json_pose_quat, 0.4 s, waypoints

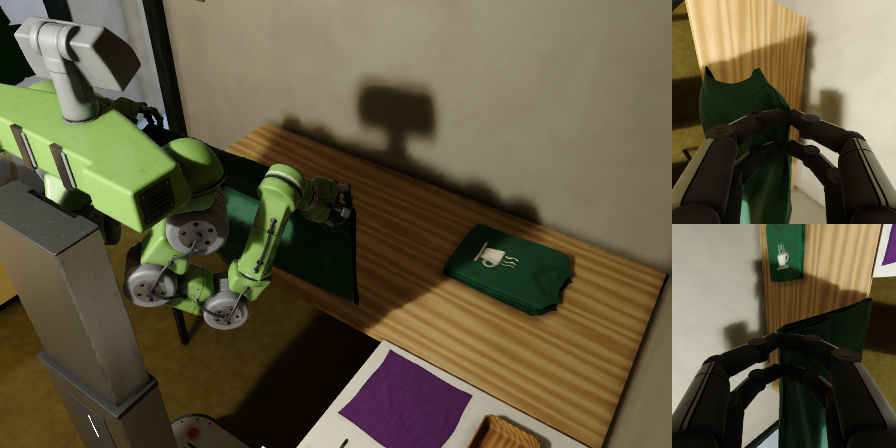R 389 -312 494, 76 -1 -64, -64 1 -76, 0, tips 18 -10 145, 18 6 143, -18 7 144, -18 -9 145. L 390 302 495, 76 0 -65, 65 -1 76, 0, tips 18 9 144, 18 -7 143, -18 -7 144, -18 9 144. Base. Camera -478 -900 1305, 63 44 -64, 57 -82 0
{"right": {"position": [0.389, -0.312, 0.494], "rotation": [0.297, -0.638, 0.645, -0.299], "gripper": 0.000, "thumb": [0.018, -0.010, 0.145], "index": [0.018, 0.006, 0.143], "middle": [-0.018, 0.007, 0.144], "ring": [-0.018, -0.009, 0.145]}, "left": {"position": [0.390, 0.302, 0.495], "rotation": [0.298, 0.644, 0.639, 0.296], "gripper": 0.000, "thumb": [0.018, 0.009, 0.144], "index": [0.018, -0.007, 0.143], "middle": [-0.018, -0.007, 0.144], "ring": [-0.018, 0.009, 0.144]}, "base": [0.000, 0.000, 0.000]}

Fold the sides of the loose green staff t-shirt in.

{"right": {"position": [0.391, -0.312, 0.476], "rotation": [0.288, -0.642, 0.648, -0.291], "thumb": [0.018, 0.020, 0.125], "index": [0.018, -0.032, 0.113], "middle": [-0.018, -0.032, 0.112], "ring": [-0.018, 0.032, 0.113]}, "left": {"position": [0.391, 0.302, 0.477], "rotation": [0.287, 0.648, 0.644, 0.286], "thumb": [0.018, -0.020, 0.125], "index": [0.018, 0.031, 0.113], "middle": [-0.018, 0.032, 0.113], "ring": [-0.018, -0.032, 0.114]}}
